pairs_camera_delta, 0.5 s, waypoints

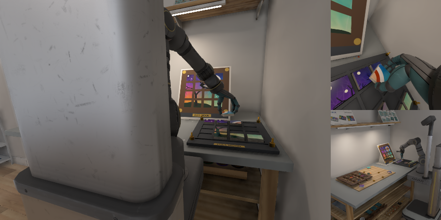R 286 9 764, 6 97 23, 100 -6 2, 43, tips 13 12 104, 18 67 105, 4 68 105. Base. Camera 273, -6 -97 -22

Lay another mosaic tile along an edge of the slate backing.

position x=+83 y=+32 z=-65 rotation rx=+1.2 ry=+21.5 rz=+4.6 grip=-15 thumb thumb_x=+1 thumb_y=+12 thumb_z=-2 index index_x=+0 index_y=-9 index_z=-1 middle middle_x=+0 middle_y=-4 middle_z=-1 | base forward=+0 left=-1 turn_left=+0.0
